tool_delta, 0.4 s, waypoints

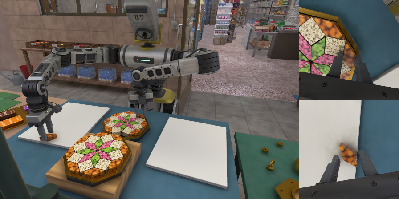R -431 475 628, 0 100 0, 0 0 -100, 43. L -42 469 781, 0 100 0, 97 0 25, 26. Base. Camera 518, 0 44 90, 100 0 0

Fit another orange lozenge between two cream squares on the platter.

R500500500500500500480 L500500500500500500515 B500500500
